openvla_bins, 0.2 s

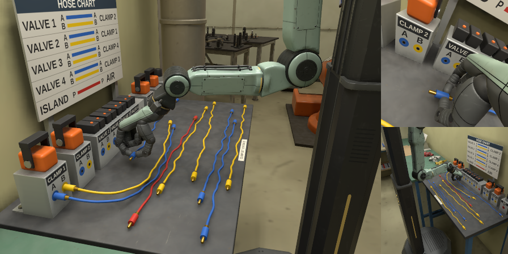R -166 91 895, -3 97 22, -93 -11 36, 0, tips 23 41 127, 25 68 130, 8 52 77, -13 50 68. Base. Camera 462, 0 -92 -39

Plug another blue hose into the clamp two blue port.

125 120 110 126 164 133 0 129 130 126 129 126 126 128 129 128 128 129 127 128 128 128
